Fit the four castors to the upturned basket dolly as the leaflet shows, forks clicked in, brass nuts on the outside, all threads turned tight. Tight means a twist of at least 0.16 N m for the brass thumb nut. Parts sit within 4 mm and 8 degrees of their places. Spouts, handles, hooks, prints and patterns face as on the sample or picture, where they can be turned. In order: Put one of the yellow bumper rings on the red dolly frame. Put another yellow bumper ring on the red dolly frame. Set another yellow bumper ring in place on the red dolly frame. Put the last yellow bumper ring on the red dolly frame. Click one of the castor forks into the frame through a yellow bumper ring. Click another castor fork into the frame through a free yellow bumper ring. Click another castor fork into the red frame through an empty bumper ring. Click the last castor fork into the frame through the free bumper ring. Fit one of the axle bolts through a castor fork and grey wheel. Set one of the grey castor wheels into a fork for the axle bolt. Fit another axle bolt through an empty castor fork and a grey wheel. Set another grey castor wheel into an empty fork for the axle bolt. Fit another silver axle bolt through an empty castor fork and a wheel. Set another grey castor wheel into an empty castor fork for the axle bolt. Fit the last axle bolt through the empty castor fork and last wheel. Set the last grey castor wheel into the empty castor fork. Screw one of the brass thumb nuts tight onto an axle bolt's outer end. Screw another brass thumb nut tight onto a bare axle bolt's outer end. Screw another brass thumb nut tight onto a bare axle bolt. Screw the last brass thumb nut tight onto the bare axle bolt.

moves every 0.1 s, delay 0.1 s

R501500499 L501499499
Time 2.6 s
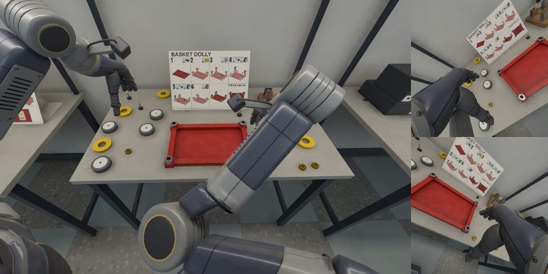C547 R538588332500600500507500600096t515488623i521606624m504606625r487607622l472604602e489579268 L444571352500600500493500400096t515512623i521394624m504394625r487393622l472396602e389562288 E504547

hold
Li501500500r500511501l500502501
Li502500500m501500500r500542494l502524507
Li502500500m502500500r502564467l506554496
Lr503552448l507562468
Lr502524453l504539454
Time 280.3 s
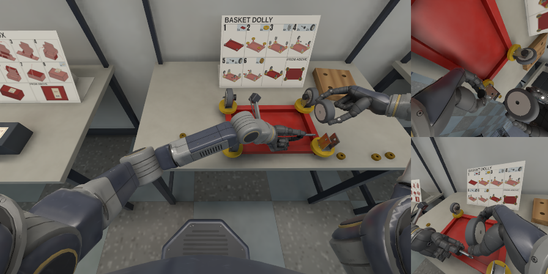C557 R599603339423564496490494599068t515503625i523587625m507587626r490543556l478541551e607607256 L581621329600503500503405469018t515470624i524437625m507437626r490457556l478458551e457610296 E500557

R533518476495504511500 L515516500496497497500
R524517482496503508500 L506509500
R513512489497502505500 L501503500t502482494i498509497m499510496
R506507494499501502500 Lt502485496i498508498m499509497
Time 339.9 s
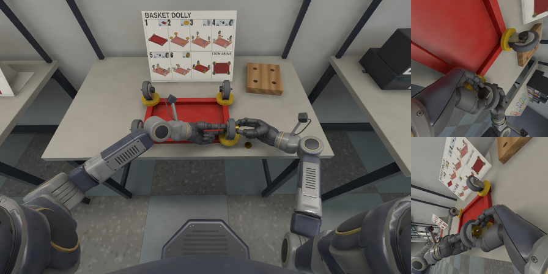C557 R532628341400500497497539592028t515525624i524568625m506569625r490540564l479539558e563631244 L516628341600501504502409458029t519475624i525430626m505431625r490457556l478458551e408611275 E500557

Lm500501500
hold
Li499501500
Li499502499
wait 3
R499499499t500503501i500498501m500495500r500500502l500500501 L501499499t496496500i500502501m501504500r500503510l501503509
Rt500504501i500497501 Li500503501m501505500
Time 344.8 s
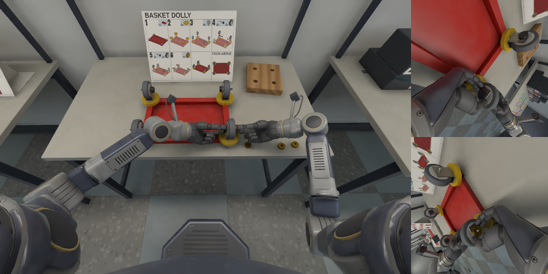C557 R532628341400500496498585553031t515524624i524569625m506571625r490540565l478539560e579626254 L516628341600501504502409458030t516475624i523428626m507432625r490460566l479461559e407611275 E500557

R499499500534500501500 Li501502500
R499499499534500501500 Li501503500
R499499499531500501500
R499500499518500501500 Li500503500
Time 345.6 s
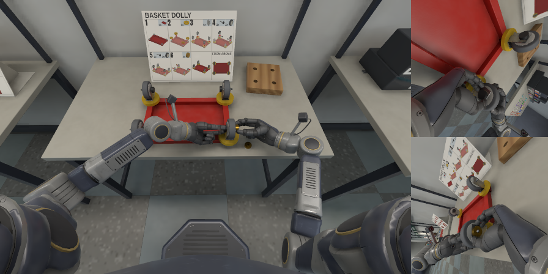C557 R532628341400500496497539592030t515524624i524568626m506571625r490540566l478539560e563631244 L516628341600501504502409458029t515475624i524430626m507432626r490460566l479461559e408611275 E500557

hold
R499500499 Li500499500
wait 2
Li500499500
Rt500504500i500493499m500496500 Lt500496500i500504500m500505500
Rm500495500
Rt500504500i500494500m500495500 Li500504500m500506500
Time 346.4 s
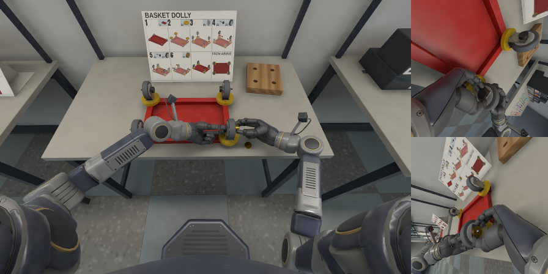C557 R532628341400500497497539592029t515525624i524567626m506571625r490540566l478539560e563631244 L516628341600501504502409458028t515475624i524432625m507431625r490460566l479461559e408611275 E500557

Rt500499500i500501500m500494500 Lt500502500i500504500m500506500
Ri500501500m500495500 Lt500502500i500504500m500506500
Rm500495500 Li500505500m500506499
Rt500507499i499496499m500497499 Lt500498500i500501500m500502499
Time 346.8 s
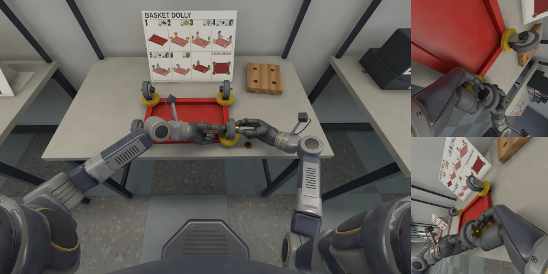C557 R532628341400500497497539592023t515526624i524564626m506565626r490540566l478539560e563631244 L516628341600501504502409458023t515474624i524437625m507436626r490460566l479461559e407611275 E500557

Rt502519495i498490497m500492496r500500498l501501498 L502498498t501486497i499505498m499506497r500500499l500500499
Rt503529490i498485495m499487493r500500497 Lt502475492i498510496m499511495r500500497l500500497
Rt503529489i498485495m499485493l501500497 Lt503470489i497514494m499515493l501500497
R500499499497500500500t503529489i498484495r500500497l500500497 Lr500500497
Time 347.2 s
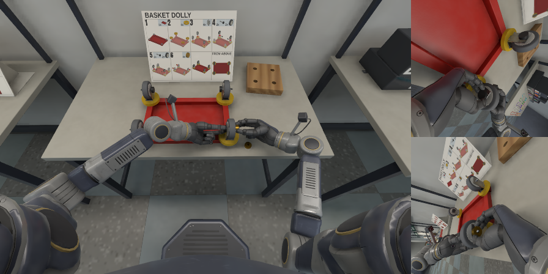C557 R532628341400500496497539592019t515529624i524562625m506564625r490541564l479540558e563631244 L516628341600501504502409458019t515472624i524439625m506438625r490460565l479461558e408611275 E500557

R500499499485500499500r500500497 Li498516494m499516492r500500497l501499498
R500499499472499499500l500500498e525496510 Lm499516493l500500498
R499499498467499499500i497486495r500500497l501501498 Lr500500497l500500498
R499500498466500499500 Lt501472489r500500497l500500498
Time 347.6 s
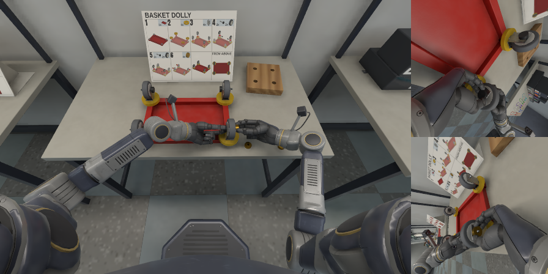C557 R532628341400500496497558581017t513529624i525560625m506563625r490540561l479540555e568630246 L516628341600501504502409458017t516471624i525439625m506438625r490460561l479460555e408611275 E500557

R499500498466500499500t507528489r500501497l500501498
R499500498465499499500e533485528 Li496514495r500499497l500499498
R499500498465499498500t511528489l500500498
R500500497468499499500t513528489m499484493r499501498l500501498 Lt496472489m500513494l500499498
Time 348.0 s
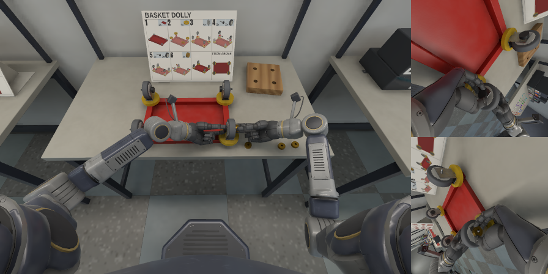C557 R532628341400499497498590543016t508530623i525559625m506564625r490541558l479541553e581626255 L516628341600501504502409458016t520471624i525439625m505440625r490460558l479460553e408611275 E500557

R500500497481499500500
R500499497493499500500 Lt492472489i497515494r499499499l500499499
Rt515528489i496487494r500502499
Lt490473489r499498499
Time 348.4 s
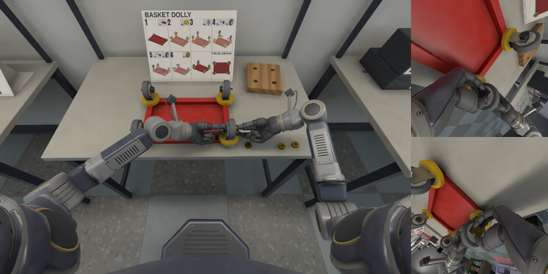C557 R532628341400500497500599515016t509530623i525560625m505564625r490542556l478542551e586621262 L516628340600501504502409459015t522470624i523439625m505440625r490459556l478459551e408611275 E500557

hold
Rt510520493i497489496m501489495 Lt494481494i499511496m501510496r500499500
Rt503506499i499496499m500497499r500499500 Lt497494499i500503499m500503499r500501500
Rt499499500i500501500m500501500 Lt500501500i500499500m500499500
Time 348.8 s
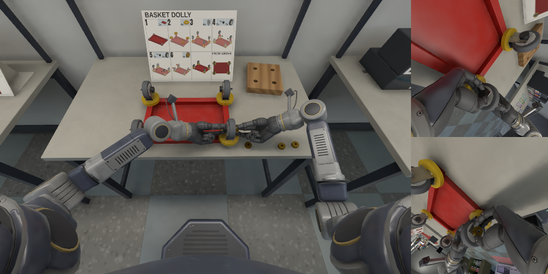C557 R532628341400500497500599514017t511530623i525561625m505564625r490543555l478542551e586621262 L516628341600501504502409459015t522470624i523439625m505440625r490457556l478458551e408611275 E500557

Rt499498500i500502500m499502500 Lt499502500i500498500m500498500
Rt500497500i500503500m499503500 Lt499503500i500497500m500497500
Rt501496500i500505500m500504500 Lt499504500i500496500m500496500
Rt503496500i499506500r500500503l500499501 Li500496500
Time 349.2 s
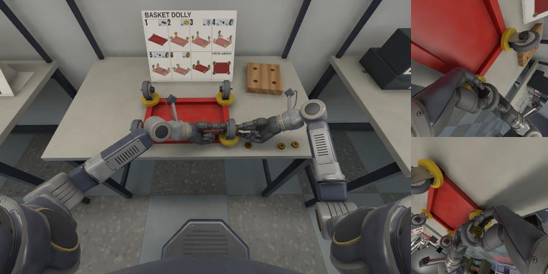C557 R532628341400500496500599514022t509528623i526563625m505566625r490542556l478542551e587621263 L516628341600501504502409458020t523472624i523437625m505437625r490458556l478458551e408611275 E500557

Rt504498501i499506500m501501500r500499504l501498506 Lt500501500i499496500m500497500
Ri498505500m501500500r500498507l500498504
Rt503500501i498501500r500500504l501498504 Li500497501m499498500
Ri499499500m501500500r500500504l501499503 Li500497501
